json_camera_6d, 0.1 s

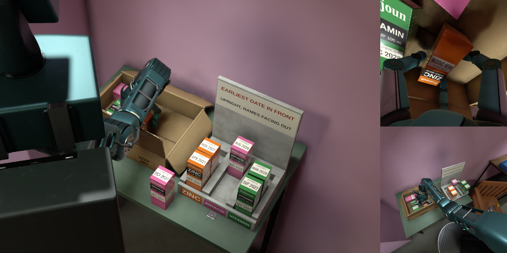R -156 9 1540, -1 76 65, 88 32 -36, 80, tips 0 -49 153, 42 24 153, -42 24 152. Camera 2002, 3 -65 -76
{"arm": {"position": [-0.156, 0.009, 1.540], "rotation": [0.477, -0.566, 0.673, 0.879, 0.316, -0.357], "gripper": 0.080, "thumb": [0.000, -0.049, 0.153], "index": [0.042, 0.024, 0.153], "middle": [-0.042, 0.024, 0.152]}}

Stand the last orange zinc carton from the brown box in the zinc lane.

{"arm": {"position": [-0.157, 0.009, 1.540], "rotation": [0.477, -0.567, 0.672, 0.879, 0.316, -0.357], "gripper": 0.079, "thumb": [0.000, -0.046, 0.153], "index": [0.040, 0.023, 0.153], "middle": [-0.040, 0.023, 0.152]}}
